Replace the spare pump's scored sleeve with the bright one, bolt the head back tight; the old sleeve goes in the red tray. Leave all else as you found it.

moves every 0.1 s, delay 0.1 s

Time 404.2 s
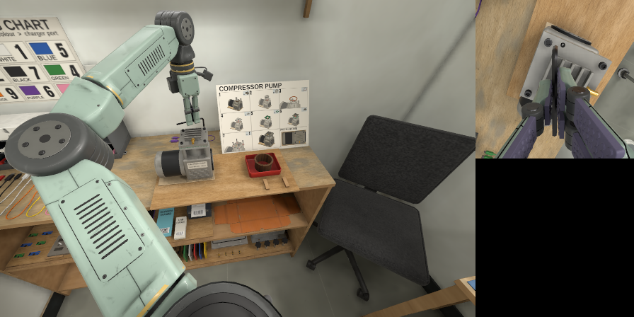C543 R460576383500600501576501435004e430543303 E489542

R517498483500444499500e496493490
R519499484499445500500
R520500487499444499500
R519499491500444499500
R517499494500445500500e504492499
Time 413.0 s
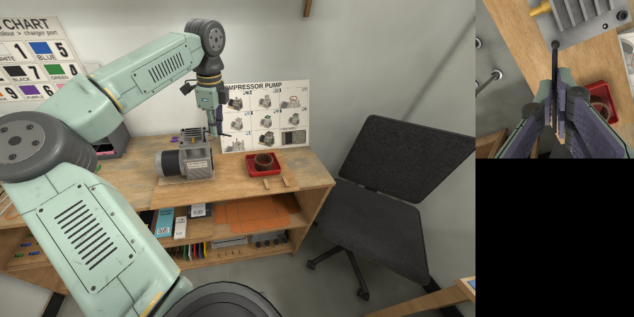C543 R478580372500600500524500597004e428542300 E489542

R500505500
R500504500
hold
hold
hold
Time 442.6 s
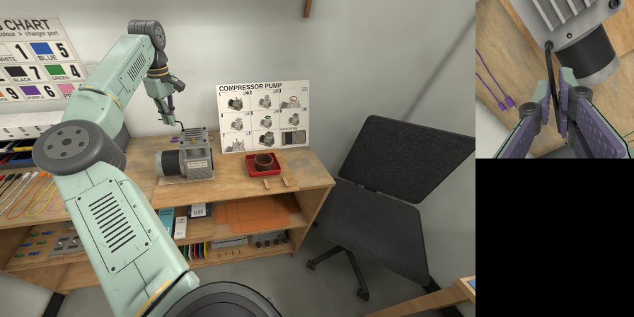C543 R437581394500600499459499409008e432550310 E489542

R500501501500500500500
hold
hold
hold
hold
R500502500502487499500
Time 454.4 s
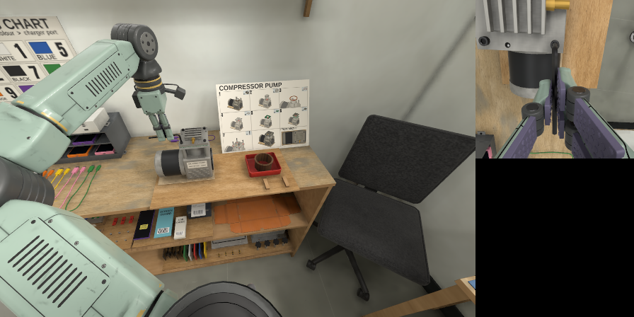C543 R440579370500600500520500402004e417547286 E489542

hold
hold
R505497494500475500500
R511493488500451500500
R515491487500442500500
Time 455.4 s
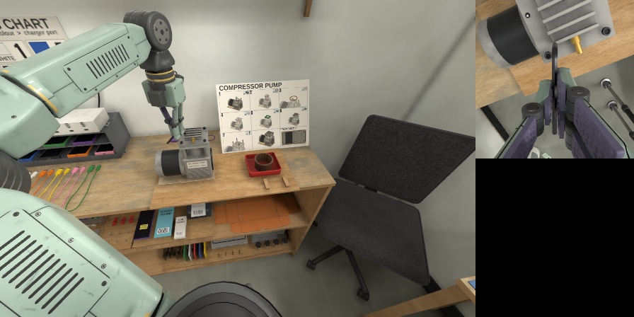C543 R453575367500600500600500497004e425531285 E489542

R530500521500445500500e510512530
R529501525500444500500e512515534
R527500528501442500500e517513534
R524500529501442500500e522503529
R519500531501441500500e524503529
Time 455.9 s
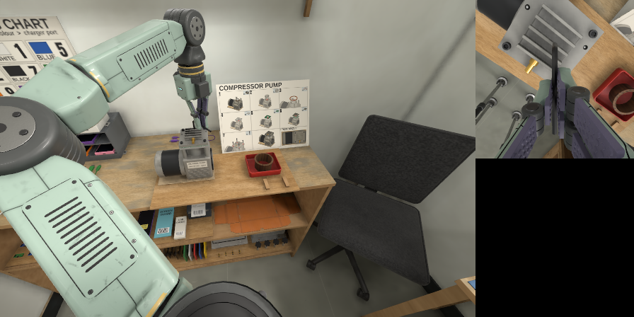C543 R469575380500600500553500585004e434536302 E489542

R514500532500441500500e524504528
R507502529500441500500e523501522
R500503525501442501500e520498515
R498503518501458501500e514498509
R501502510501482500500
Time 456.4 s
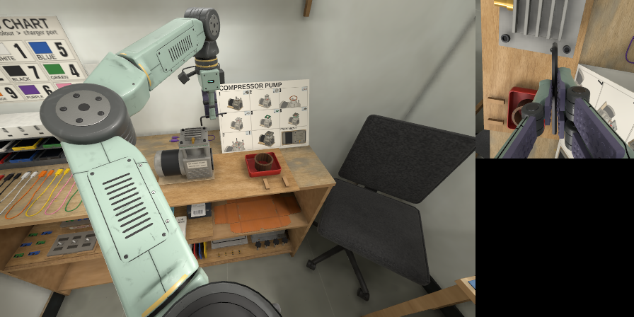C543 R474576395500600499451501587004e445536313 E489542

R502502504
hold
hold
hold
R499504505
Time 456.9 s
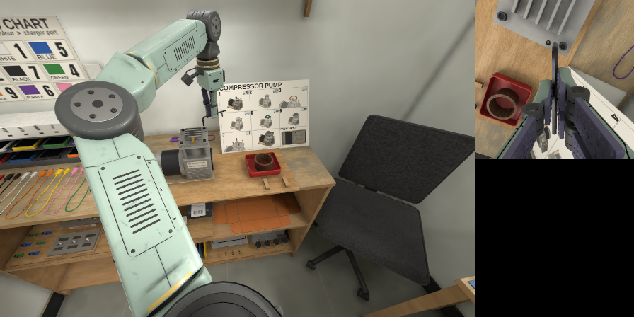C543 R474576396500600500444500583004e446537313 E489542

R498509509
R498509508
R499506503
R500504500
R500505499
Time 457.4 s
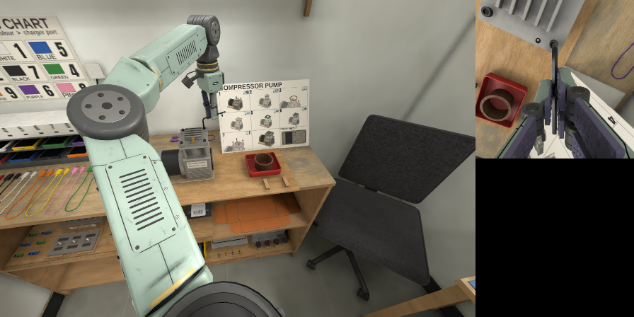C543 R473580399500600500444500583004e446539315 E489542

hold
hold
hold
R503501493500524500500
R505501485500548500500
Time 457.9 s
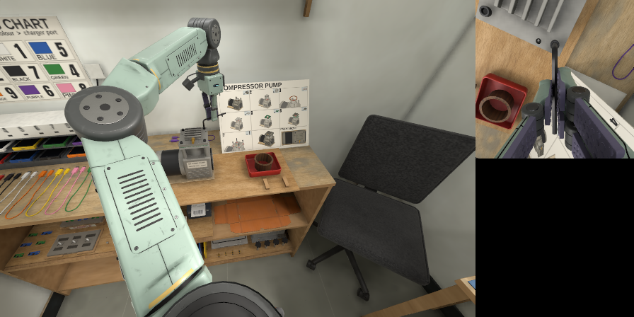C543 R474581399500600500448500585004e445539314 E489542

R503501481500557500500
R499501480499558500500
R494501481499558500500
R491500482499558500500
R487500485500558500500
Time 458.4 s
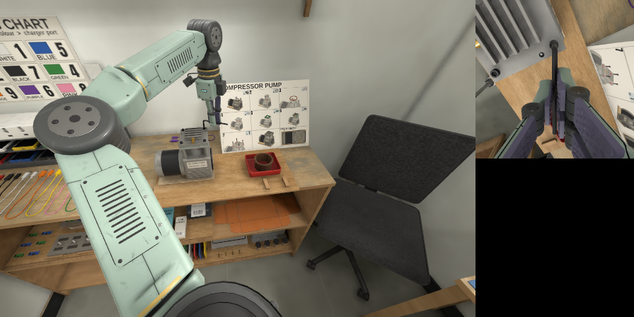C543 R474581388500600500558499582004e436542308 E489542

R484501487500558501500
R481501491500559501500
R481501495500555501500
R485501498500540501500
R491501500500523501500
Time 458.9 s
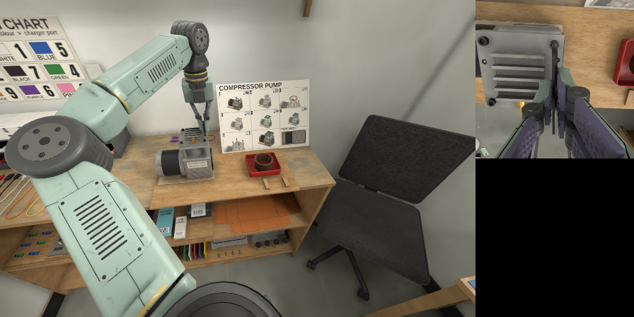C543 R466581383501600501600499503004e429547305 E489542

R494500501499515501500
R495500501500513500500
R495501501500513500500
R495501501500513500500
R495501502500513501500
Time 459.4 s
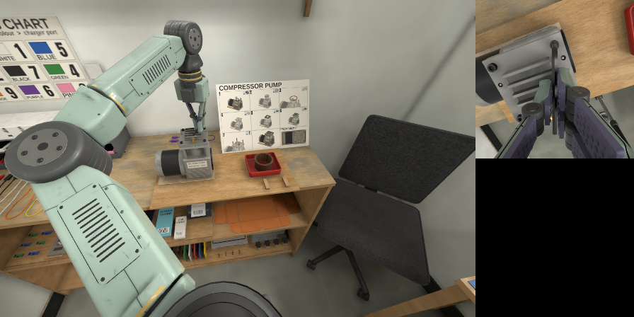C543 R463581384500600500597500476004e429549305 E489542

R495501502500514501500
R495501502500514500500
R496501502500513500500e500494497
R496501502500513500500e500494496
R496501502501513500500
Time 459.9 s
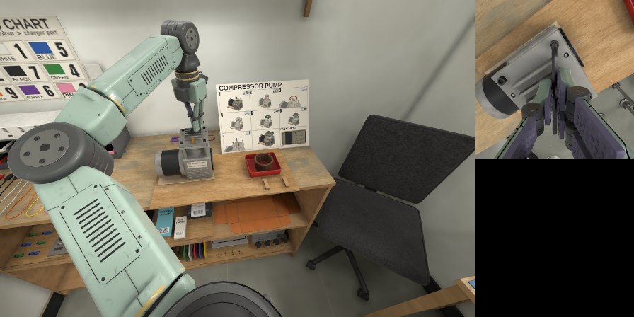C543 R461581384500600500589500453004e429548305 E489542

R496501503500513500500
R496501503500513500500
R496501503501514501500
R496501503501514501500
R496501504500514500500
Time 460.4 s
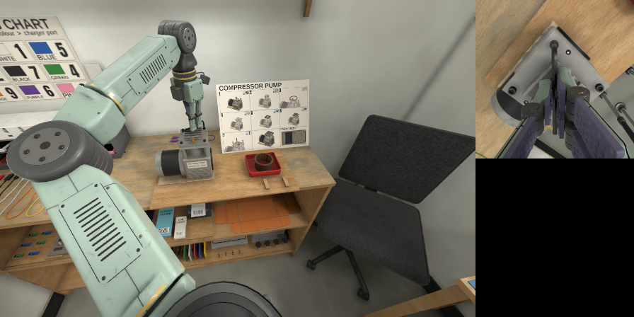C543 R459581386500600500575500434004e429548305 E489542

R496501504500514500500
R496501504500514500500
R496501504501514500500
R497501504501513500500
R497501504500513500500
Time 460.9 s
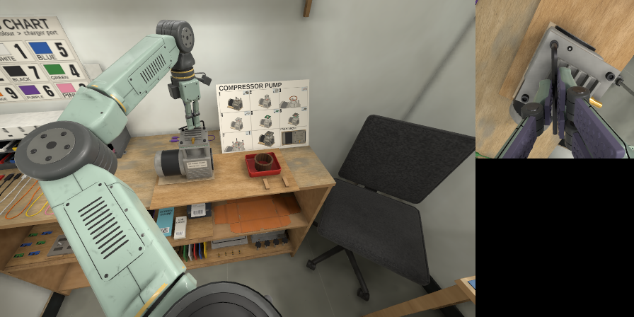C543 R457581388500600500557500418004e430549307 E489542

R497501505500514500500
R496501506501515500500
R495501507502512501500
R499501501500499500500
hold
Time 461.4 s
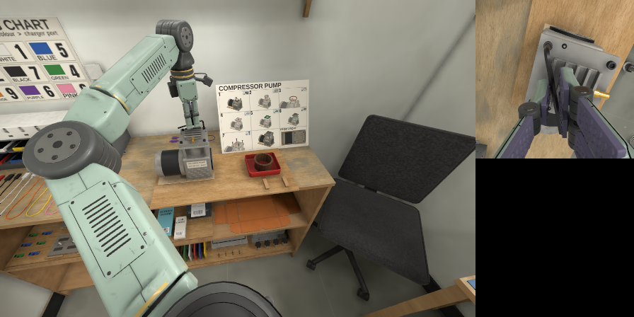C543 R457581388500600499543499410009e431550308 E489542

R499501502
hold
hold
R501501499502489501500
R502501497502477501500
R503501496501483501500
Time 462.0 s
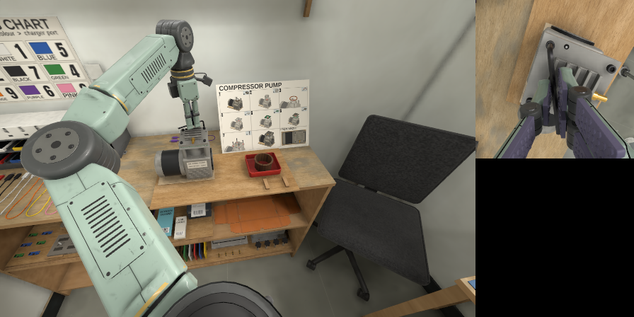C543 R457581387500600500562500422004e430549306 E489542

hold
R500500500500500500500
hold
hold
hold
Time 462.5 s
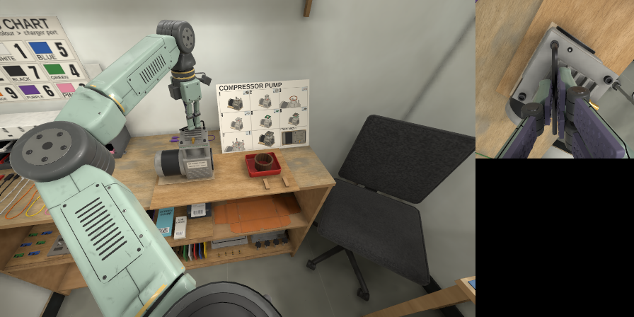C543 R458581387500600501566501425004e429549306 E489542

R501500500
R502500500
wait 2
R501496500
R501492500
R501493500
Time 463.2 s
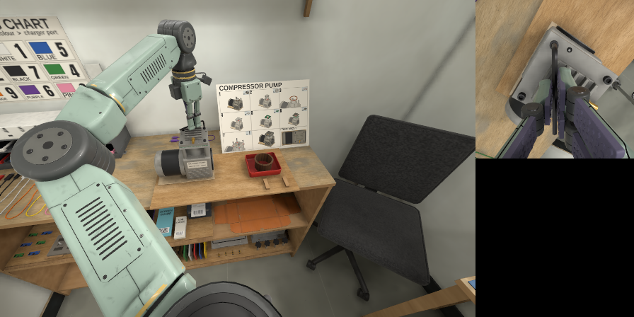C543 R458580387500600500566501425004e430548306 E489542

hold
hold
hold
hold
R506496500500507500500
R516494499500514500500
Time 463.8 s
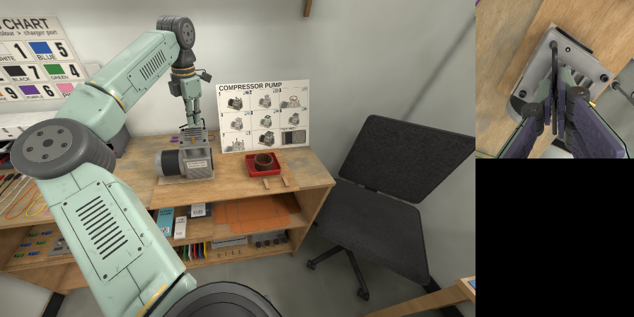C543 R460578387500600501561500420004e431547306 E489542

R532499495499517500500
R546507491499518500500
R554512489500518500500
R556513489500518499500
R557513489500517499500
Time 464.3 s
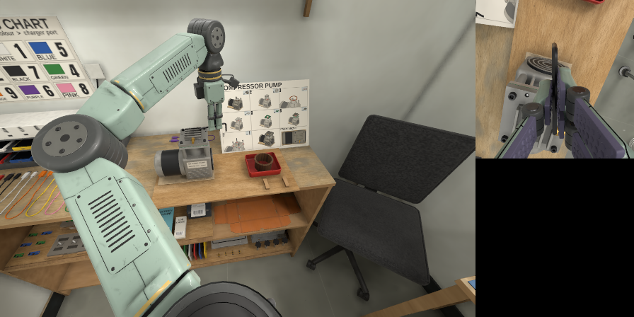C543 R483581382500600500534500406004e435549311 E489542

R556513489500516500500
R556513486504512501500
R558513482509508501500
R557514480514504501500
R555517479516501502500
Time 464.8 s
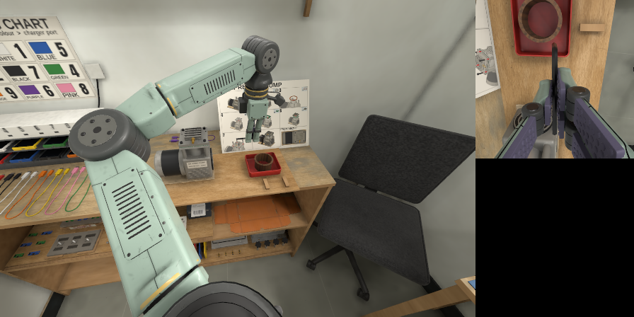C543 R513589374497599513515513402004e442549317 E489542

R548524480517500502500e511498507
R537530484517500502500e509502507
R524536488517500501500
R516538490517500501500
R508541492518500502500
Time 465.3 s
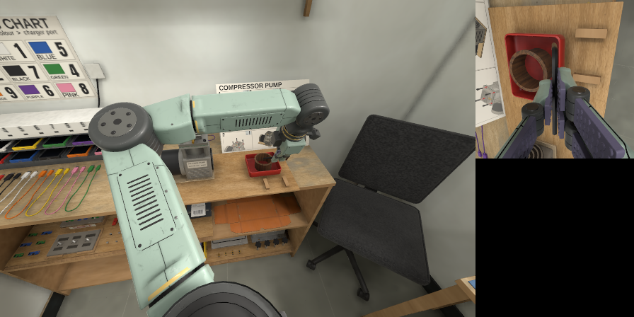C543 R532608366493588546514547413004e447549321 E489542

R503541494516500502500
R501535497510500501500
R500528499
R500519500
R500513499498500500500
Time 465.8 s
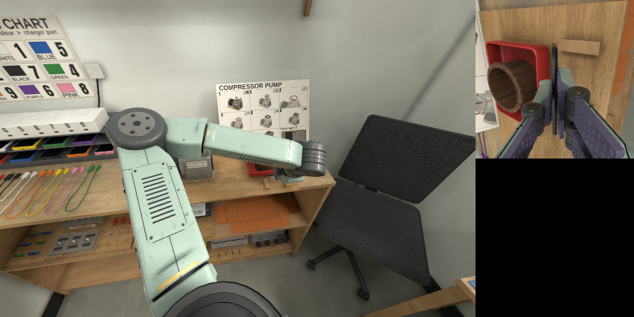C543 R533623365491582557513557419004e450553324 E489542

R500507498493500499500
R500505497487500498500
R500506496483500497500
R500506496481500498500
R500506497479500497500
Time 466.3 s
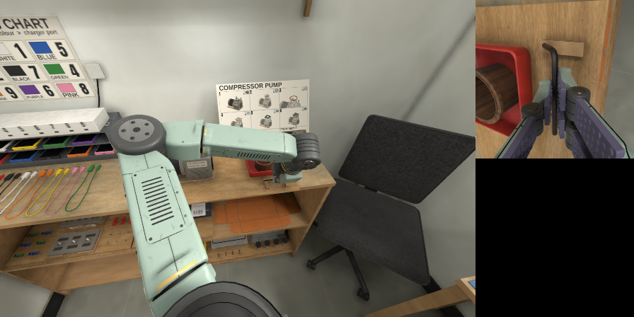C543 R533626363495594533515533407005e448557324 E489542

R501506498477500496500
R500507498477500497500
R500507498478500497500
R501506498486500498500
R500506499
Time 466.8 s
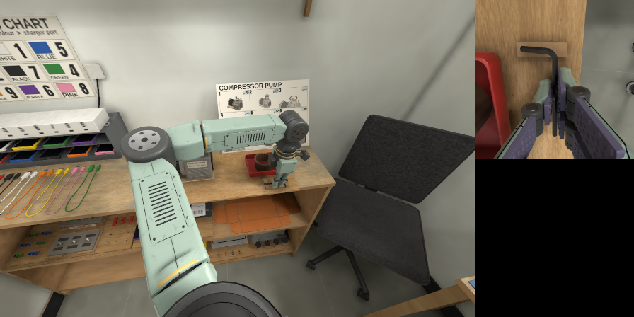C543 R533629362500600500516499401004e449565327 E489542

R500505499
R500503500
R500502500
hold
hold
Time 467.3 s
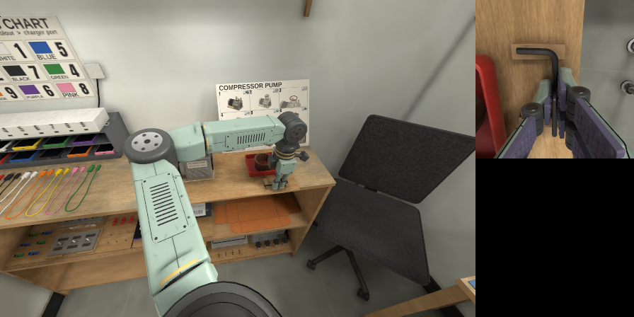C543 R533630362500600500516500401004e450566327 E489542

hold
R500500500500500500516
hold
hold
hold
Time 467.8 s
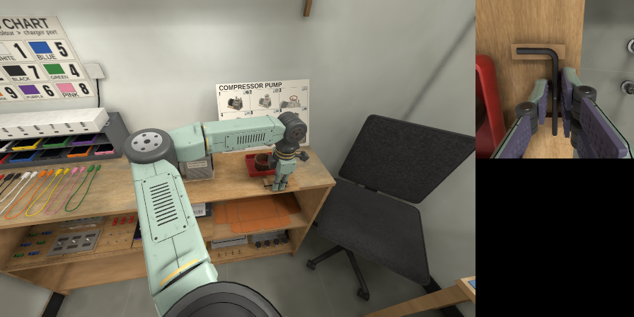C543 R533630362500600500516500401022e449566327 E489542

hold
R500501500
R500494500
R500483500
R500468498500500500540
R501456493500500500540
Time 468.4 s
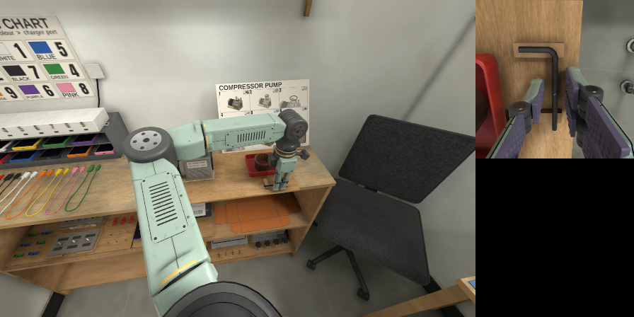C543 R533623361500600500516500401023e450562326 E489542

R502450487500500500540e500479495
R503451481500500500540
R503458480500500500540
R502470485500500500540
R501483491499500501540
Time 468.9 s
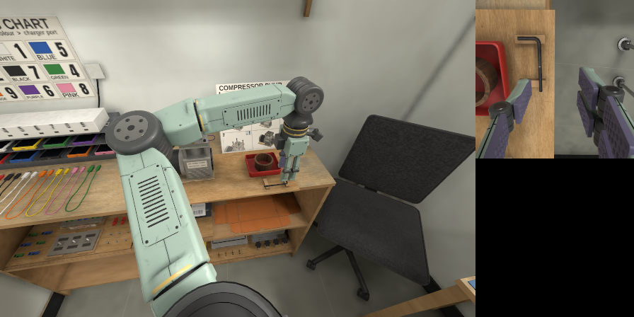C543 R534601353501600501516501401057e449552323 E489542

R501492496499500501540
R501497499500500500540
R500500499500500500540
hold
R500500500
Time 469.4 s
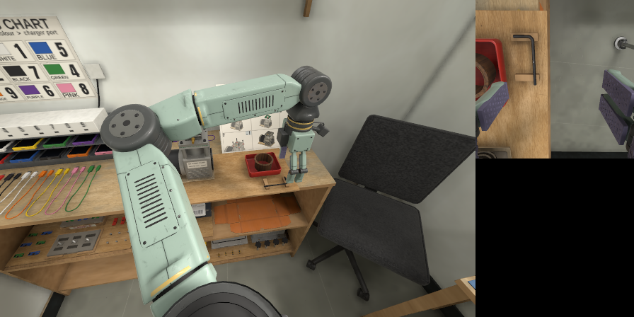C543 R534598352500600500516500401106e450550323 E489542

hold
hold
hold
hold
hold
